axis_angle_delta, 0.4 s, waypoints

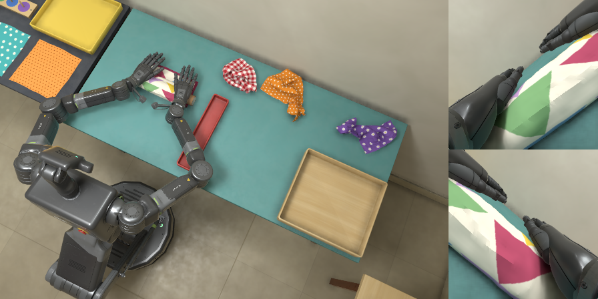R 713 -81 -3, 50 11 -86, 84 18 51, 29, tips 55 104 74, 26 144 97, 4 153 102, -18 145 97, -40 122 86. L 715 82 -4, 49 -11 -86, -84 18 -51, 29, tips 55 -104 74, 27 -143 97, 4 -153 102, -18 -145 98, -40 -121 88. Base. Camera 75 -577 1626, 26 11 -96, 42 -91 1

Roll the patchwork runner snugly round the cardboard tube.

right position: -0.9 0.0 -0.1; rotation: 0.07 -0.97 0.24 0.2; gripper: 3.0; thumb: 0.0 0.0 0.0; index: 0.0 0.0 0.0; middle: 0.0 0.0 0.0; ring: 0.0 0.0 0.0; little: 0.0 0.3 -0.3
left position: -1.0 0.1 -0.2; rotation: 0.15 -0.99 0.00 0.6; thumb: 0.0 0.0 0.0; index: 0.0 0.0 0.0; middle: 0.0 0.0 0.0; ring: 0.0 0.1 0.1; little: -0.1 -0.2 -0.3
base: 0.0 0.0 0.0
